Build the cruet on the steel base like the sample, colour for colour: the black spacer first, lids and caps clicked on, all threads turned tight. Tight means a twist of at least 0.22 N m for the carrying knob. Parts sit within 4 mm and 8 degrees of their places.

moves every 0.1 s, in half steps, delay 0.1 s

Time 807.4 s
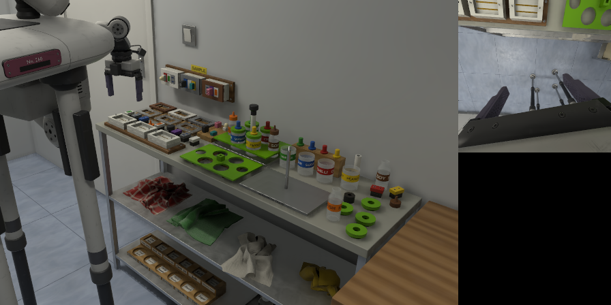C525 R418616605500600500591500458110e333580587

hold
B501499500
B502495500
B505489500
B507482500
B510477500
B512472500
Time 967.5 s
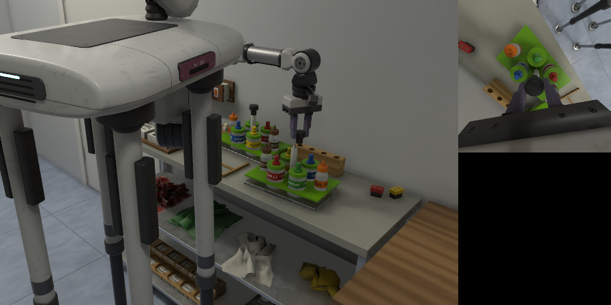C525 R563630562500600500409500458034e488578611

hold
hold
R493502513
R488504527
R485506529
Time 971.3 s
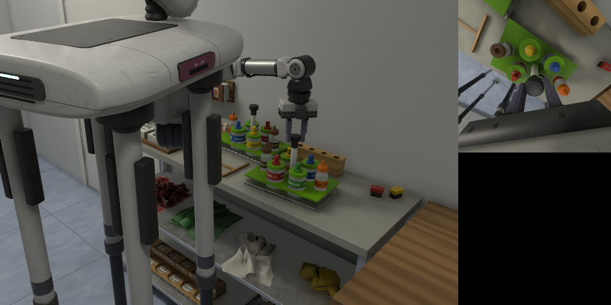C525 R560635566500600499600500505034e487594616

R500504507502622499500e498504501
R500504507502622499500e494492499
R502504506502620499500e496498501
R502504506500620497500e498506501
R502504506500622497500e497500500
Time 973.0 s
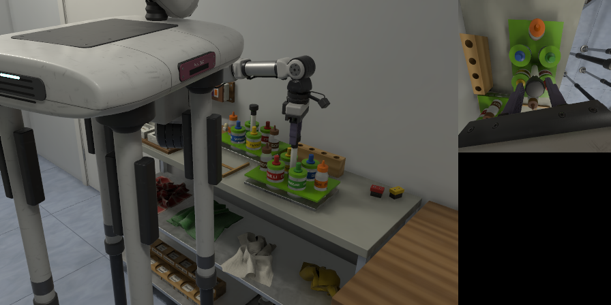C525 R560636567500600500464500407043e488597617

R500496500500492500500
R502494499500478500500
R500494497500450500500
R500496497500418500500e490460493
R500498500501396502500
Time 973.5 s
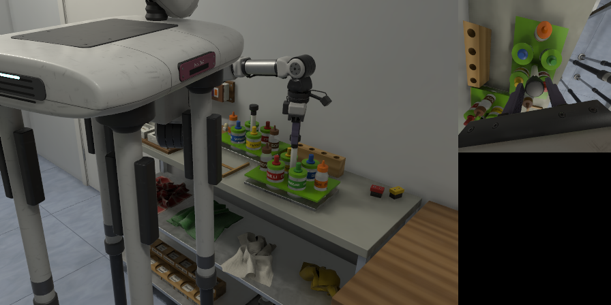C525 R560635567500600500486500401043e487595616

R500500500501388502500
R500500500500386500500
R500500500500386500500
R500500500500386500500e492478493
R500500500500386500500e495488496
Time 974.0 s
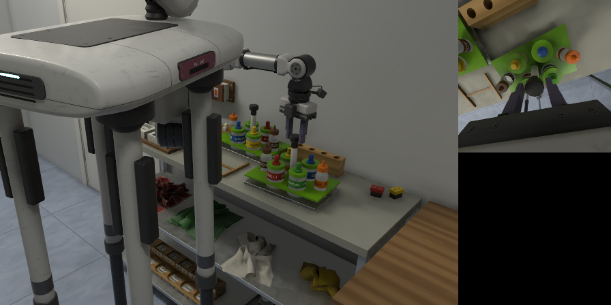C525 R560635567500600500573500432043e484583614

R500500500500386500500e496494498
R500500500500386500500e496494498
R500500500500386500500e498502501
R500500500500386500500e498502501
R500500500500386500500e498500501
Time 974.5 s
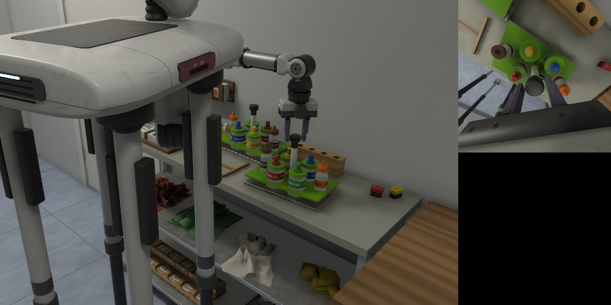C525 R560635567500600500597500523043e484581613

R500500500500386500500e498502501
R500500500500386500500e498502501
R500500500500386500500e500500500
R500500500500386500500e500500500
R500500500500386500500e501502502
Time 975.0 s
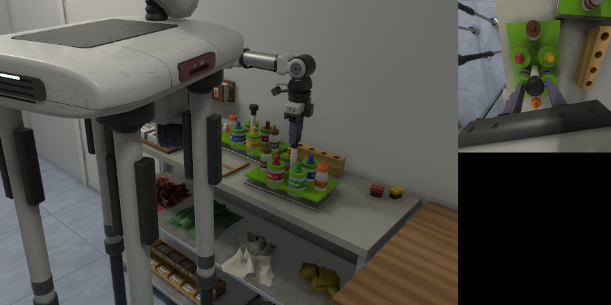C525 R560635567500600500535500594043e483581613

R500502500500386500500e500502500
R500500500500386500500e500502500
R500500500500386500500e500500500
R500498500500386500500e503502500
R500500500500386500500e500500500
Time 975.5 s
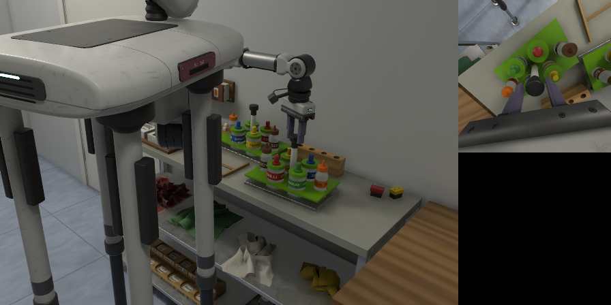C525 R560635567500600500442500581043e483582613

R500502500500386500500e500502500
R500500500500386500500e500500500
R500500500498386501500e503502500
R500500500498410501500
R500500500500450500500
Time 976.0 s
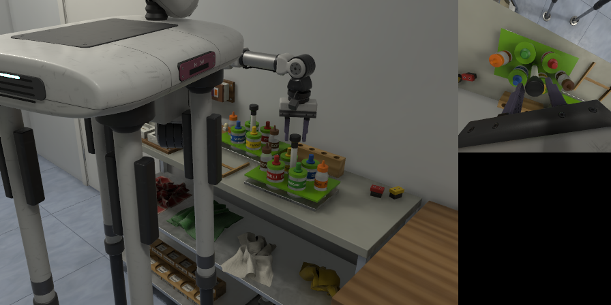C525 R560635567500600500400500497043e483582613

hold
R500500500
R500500500500500500460
R500500500500500500460
R500500500500500500460
hold
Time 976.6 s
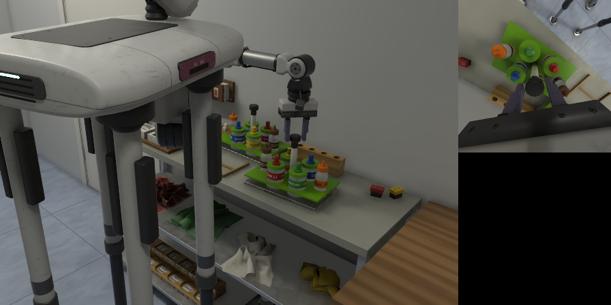C525 R560635567501600500401501484041e483580613

R500500500500500500465
hold
R500500500500526500500
R500500500500568500500e511538511
R500500500500604500500
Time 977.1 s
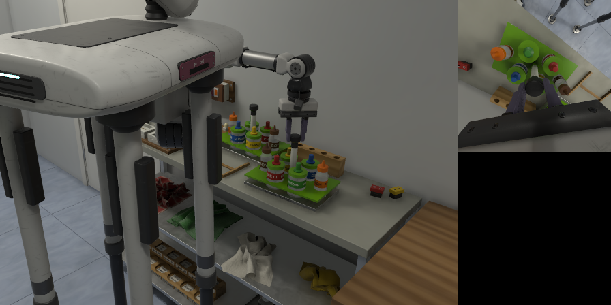C525 R560635567500600500400500495034e483581613

R500500500500618500500
R500500500500620500500
R500500500500618500500e512532506
R500500500500618500500e507514502
R502500499500618500500e498498501
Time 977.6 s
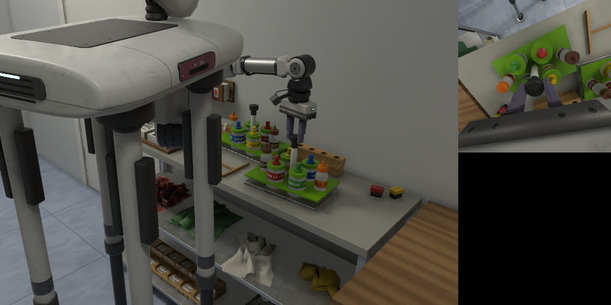C525 R560635567500600500442500581034e486592616

R502500499500620500500e499490498
R502500499500620500500
R502500499499620498500e502500499
R502500499499620498500
R502500499499618498500e497496500
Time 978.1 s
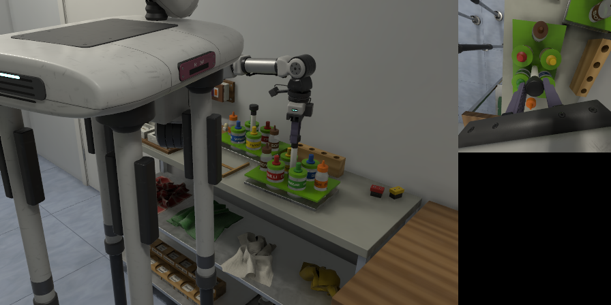C525 R560635567500600500539500592034e487592616

R502500499499618498500e500502500
R502500499499620498500e497496500
R502500499499620498500e500502500
R500500497499620498500e499496498
R500500497499618498500e499496498
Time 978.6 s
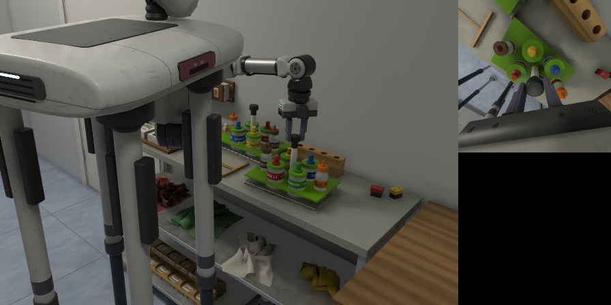C525 R560635567500600500599500515034e487592616

R500500497499620498500e501508502
R500500497499620498500e497498500
R500500497499620498500
R500500497499618498500e497496500
R499500498497620500500e498502501
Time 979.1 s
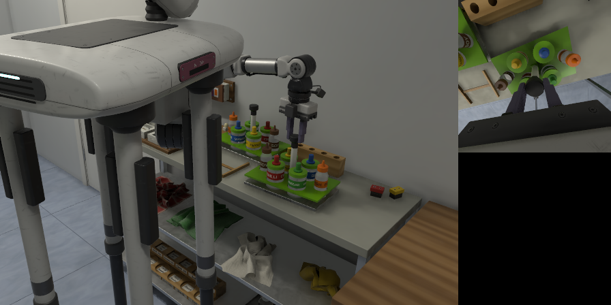C525 R560635567500600501564500423034e487592616

R499500498499620498500
R499500498497620500500
R499500498498618501500
R499500498498594501500
R499500498498552501500
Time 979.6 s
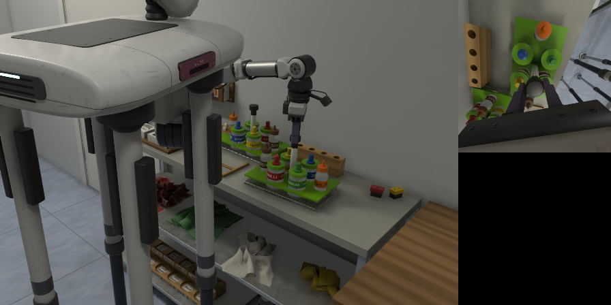C525 R560635567500600501469501405034e489597617

hold
hold
hold
R500500500498500501510
R500500500498500501509
hold
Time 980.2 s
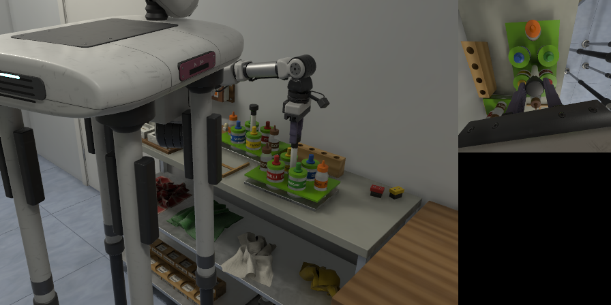C525 R560635567500600501456501410034e490600617

hold
R500500500500474500500
R500500500500432500500
R500500500500396500500
R500500500500382500500
